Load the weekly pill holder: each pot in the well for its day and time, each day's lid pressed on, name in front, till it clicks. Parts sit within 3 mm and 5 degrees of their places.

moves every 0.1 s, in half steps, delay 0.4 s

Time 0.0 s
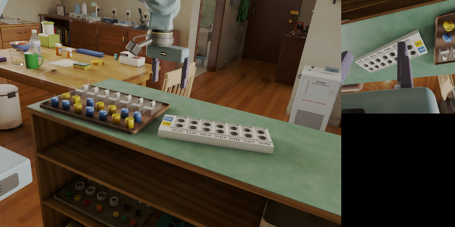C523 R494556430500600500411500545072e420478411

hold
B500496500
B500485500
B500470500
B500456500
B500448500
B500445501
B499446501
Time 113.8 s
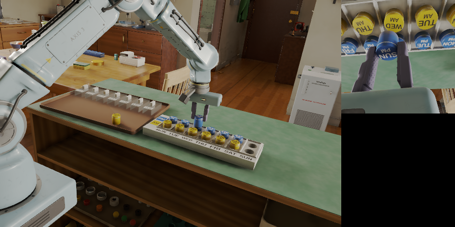C523 R530598466500600500407500536029e469503430

R597500465500508500500
R591500468500506500500
R570504476502506499500
R548512485
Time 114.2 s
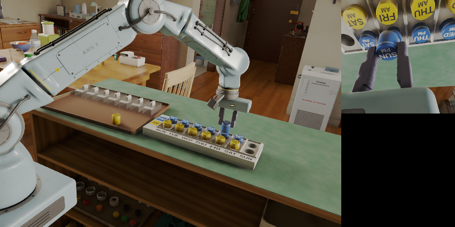C523 R552598458500600500409500541029e483514426

R522508494
hold
hold
hold
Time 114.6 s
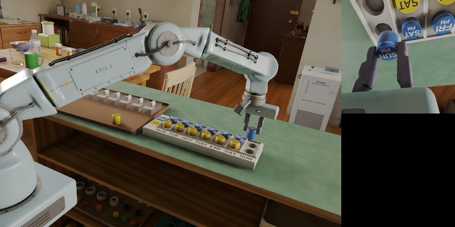C523 R570599452500600500411500546029e495530422

R500500500
R500506500
R502522499
R502532499
R502532499
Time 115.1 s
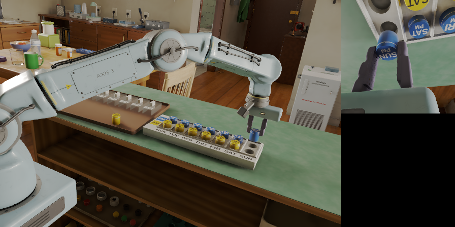C523 R572599452500600501411500546029e497534421

R500526500
R500524500
R500520500
hold
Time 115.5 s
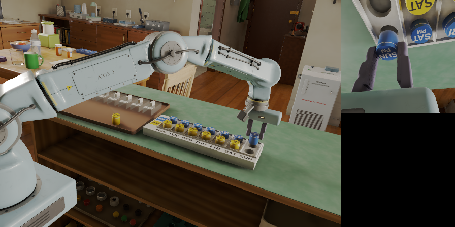C523 R572603452500600500411500546029e498536421

hold
R500500500498500501510
R500500500498500501508
hold
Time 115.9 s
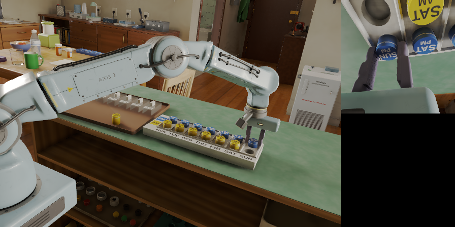C523 R572609452500600501411500546029e499538421

hold
hold
hold
R498484501
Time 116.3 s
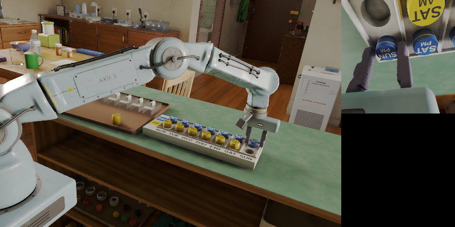C523 R572609452500600500411500546037e499539422

R490468504
R462464512
R433474521
R412484530500498500500
R400494532500496500500e433418530
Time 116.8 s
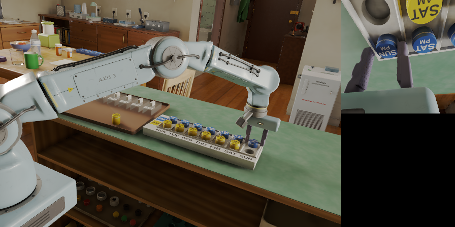C523 R572606452500600500411500546037e499538422

R397498531
R396498533500498500500
R397500531500498500500
R397500531500496500500
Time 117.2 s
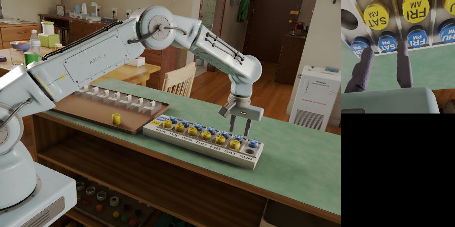C523 R556602456500600500410500545037e489522425

R396500533
R396500533498498501500
R397500534498496501500
R397500534
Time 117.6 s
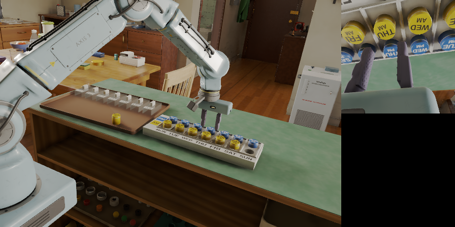C523 R533602463500600501410500543037e475507430

R394500534500496500500
R397500531
R399500533500498500500
R396500533
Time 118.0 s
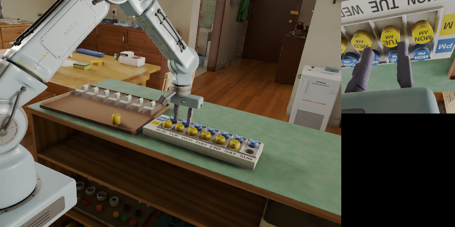C523 R510602470500600500409500541037e461499433

R396500533498496501500
R396502533
R397506534500496500500
R402508530
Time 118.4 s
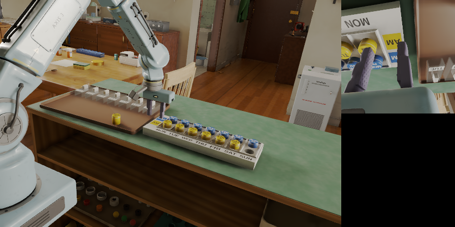C523 R486602477501600500408500539037e448493436

R423512525501498502500
R448514516
R475512508
R491504502
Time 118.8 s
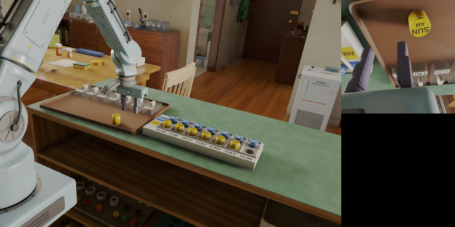C523 R463603484501600500407501536037e435490439

hold
hold
hold
hold
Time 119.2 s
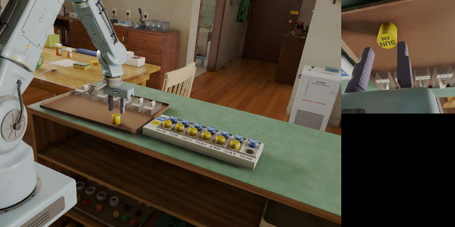C523 R453605487500600500407500536037e428491441

R501516502
R501530502
R503530500
R503520497500500500489
R503512497
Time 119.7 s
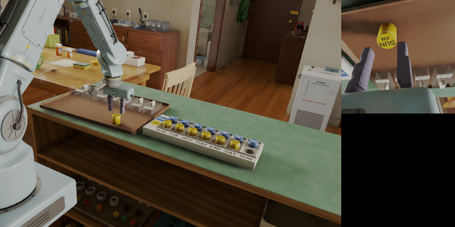C523 R453605486500600500407500536037e428491441

R503504500
R502502499
hold
R502502499500500500496
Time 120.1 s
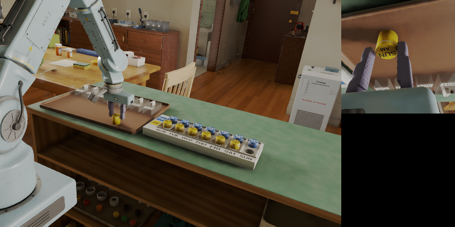C523 R454611486500600500407500536031e430494444

hold
hold
hold
R504484499
R512466495500502500500
